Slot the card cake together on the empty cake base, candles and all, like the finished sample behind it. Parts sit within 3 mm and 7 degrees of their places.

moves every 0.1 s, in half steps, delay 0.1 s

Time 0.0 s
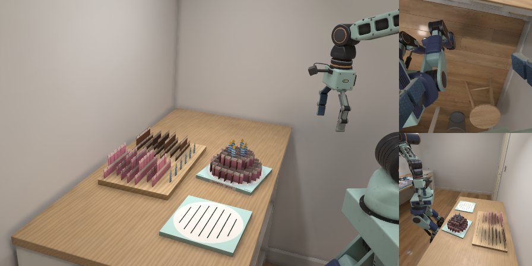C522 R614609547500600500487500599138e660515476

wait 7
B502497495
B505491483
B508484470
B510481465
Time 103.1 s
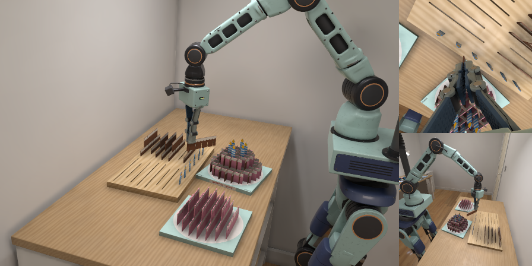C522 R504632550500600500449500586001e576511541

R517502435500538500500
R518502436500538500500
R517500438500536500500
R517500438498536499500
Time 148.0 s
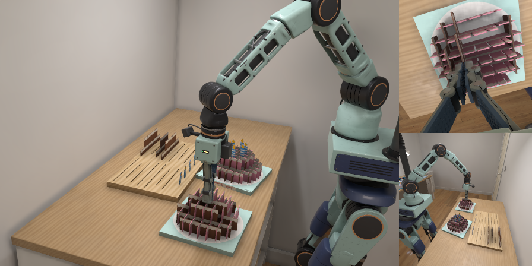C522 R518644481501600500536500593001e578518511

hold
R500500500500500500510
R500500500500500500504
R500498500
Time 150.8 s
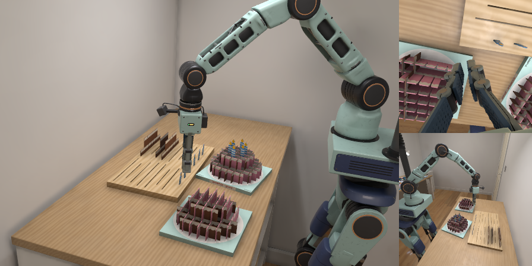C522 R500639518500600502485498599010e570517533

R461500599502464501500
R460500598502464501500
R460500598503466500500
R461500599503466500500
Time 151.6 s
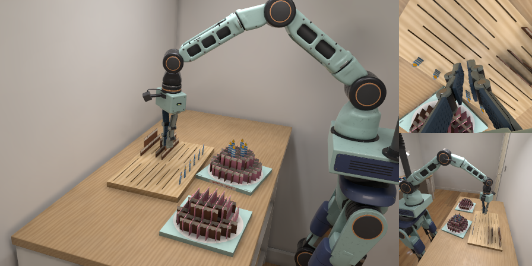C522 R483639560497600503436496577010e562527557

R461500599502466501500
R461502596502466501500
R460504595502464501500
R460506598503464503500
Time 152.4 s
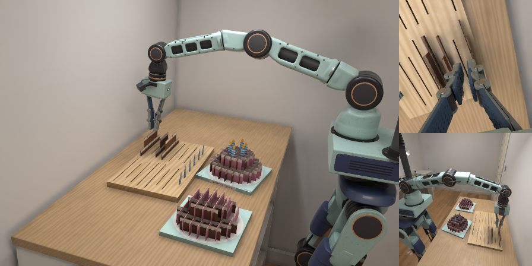C522 R466642602495600501406495534010e553562577

R494508513
hold
hold
R498500499502500501500
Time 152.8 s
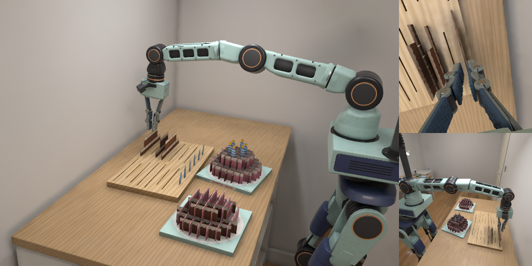C522 R465644604495600501405495530010e552567577

hold
hold
hold
hold
R498510499
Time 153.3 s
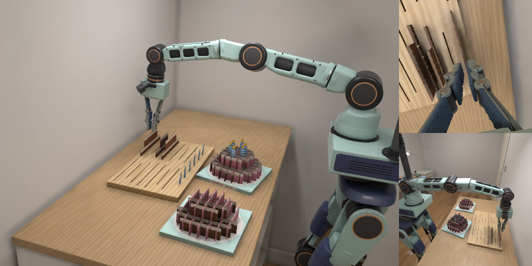C522 R464644604494600502405494529010e552565577

R498520499
R498522499
R500516500
R500512500
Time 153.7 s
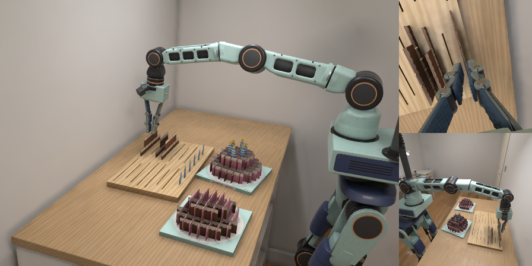C522 R464647604494600502405494529010e552568577

R502508501
R503504500
R503502500
hold
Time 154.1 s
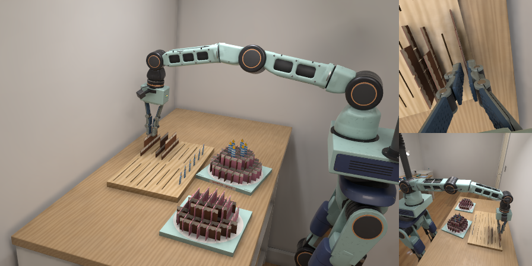C522 R465649604494600502405494530010e552566577

hold
hold
R501500498500500500490
hold
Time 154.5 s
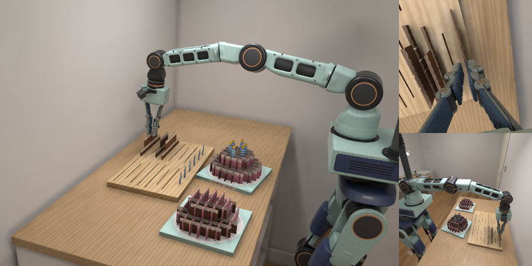C522 R465649604494600502405494530010e552566577

hold
hold
hold
hold
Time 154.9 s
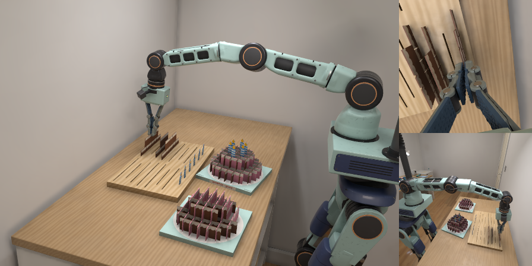C522 R465649604494600502405494530001e552566577

R500486500
R501470498
R507444498
R515422495
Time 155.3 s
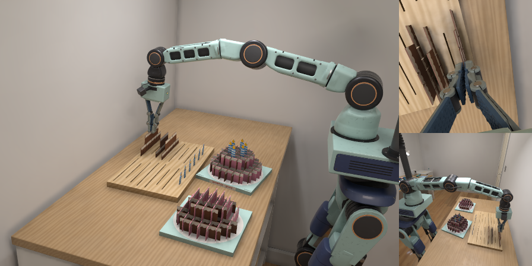C522 R465645604494600502405494530001e553564577

R522408487498504499500
R528408477498512499500
R536432449498524499500
R543462423498532499500
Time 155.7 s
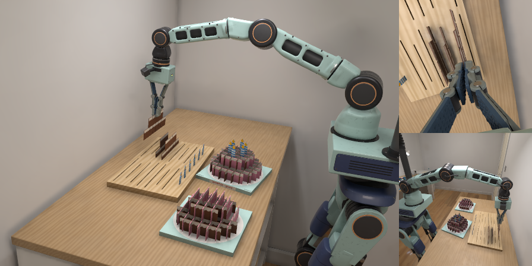C522 R470626600494600502407493536001e558546577

R542482409498536499500
R542490404497538497500
R542498404497538497500
R539500404497536497500
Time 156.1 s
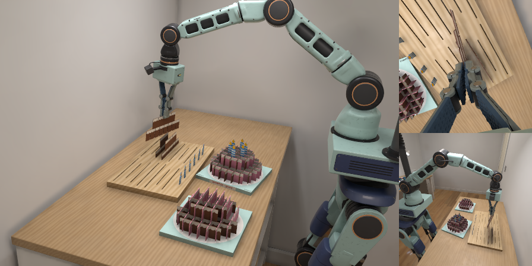C522 R481622578495600503422495563001e567524566

R539500404498536499500
R540500405497538500500
R542500404496538499500
R542500404497536497500
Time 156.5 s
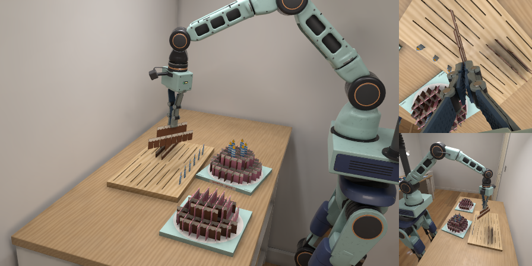C522 R488622559496600503440495580001e571517557

R540500402497538497500
R540500402498538499500
R539500404498536499500
R540500402498536499500
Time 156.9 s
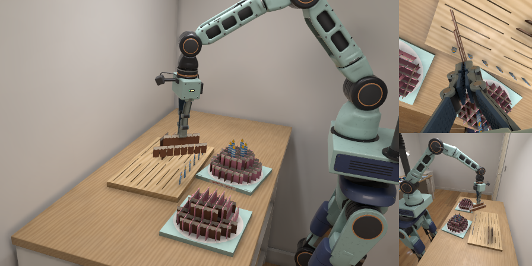C522 R497622538498600502465497593001e576511547

R540500405497538497500
R540500402496538499500
R539500404497538500500
R540500405498538499500
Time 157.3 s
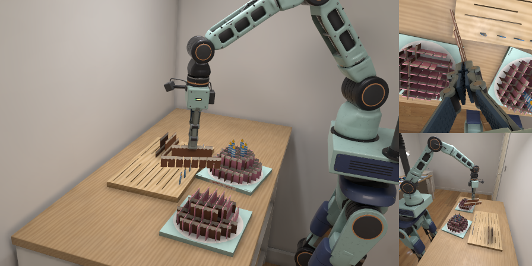C522 R506622517499600501492498600001e580508537

R542500404497538497500
R540504405496536499500
R536506410497534500500
R533508420498530499500
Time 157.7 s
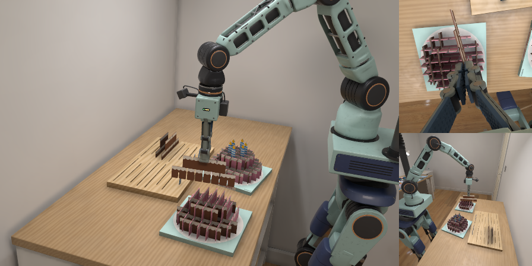C522 R516623495500600501523499597001e585507525

R524510442498524499500
R515510468497514500500
R506506487497506500500
hold
